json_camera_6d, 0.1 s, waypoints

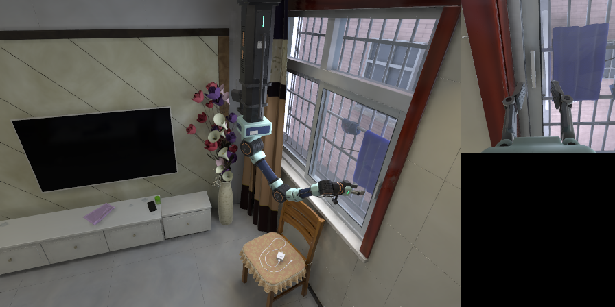R 724 204 1446, 93 9 35, -27 -46 85, 48. Base. Camera 1769, 0 -88 -48
{"arm": {"position": [0.724, 0.204, 1.446], "rotation": [-0.233, 0.885, 0.403, -0.271, -0.457, 0.847], "gripper": 0.048}, "base": [0.000, 0.000, 0.000]}

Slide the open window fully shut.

{"arm": {"position": [0.714, 0.203, 1.443], "rotation": [-0.231, 0.892, 0.389, -0.275, -0.443, 0.853], "gripper": 0.048}, "base": [0.000, 0.000, -0.001]}
